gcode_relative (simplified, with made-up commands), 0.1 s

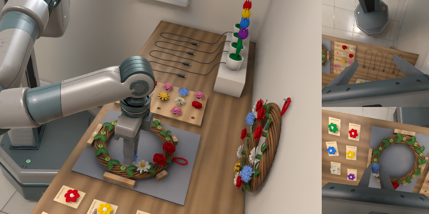R 383 -665 91, 0 0 -100, 34 94 0, 27. L 441 -11 313, 0 0 -100, 0 100 0, 128. Camera 346 -1194 728, 14 75 -65, 99 -8 12

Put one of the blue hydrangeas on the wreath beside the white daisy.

T1 G91 G1 X0.0 Y0.0 Z0.0 A0.0 B0.0 C0.0 S24.3
